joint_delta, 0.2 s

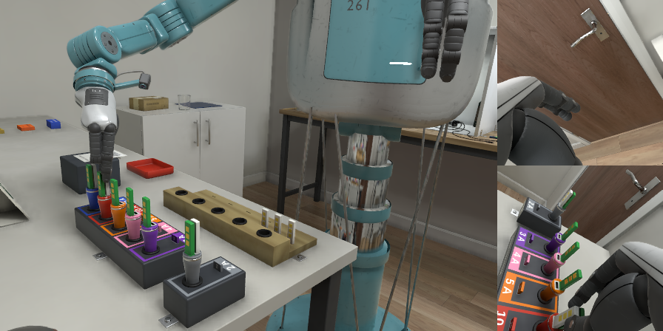R joints 27 55 -34 82 82 -46 -39, 492 -366 121, 4 2 -100, 77 63 4, 1, tips 10 35 124, 16 57 126, 7 45 63. L joints 72 31 -72 121 39 -98 77, 463 92 310, 0 0 -100, -100 0 0, 96, tips 15 12 123, 21 -106 124, 4 -106 125. Torso joints 360. Base. Camera 947 70 313, -89 -36 -28, -39 92 4

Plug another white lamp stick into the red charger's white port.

R498500500499500501500501t500499500i500501500m500500500 L500499500499500500500500 B500500500
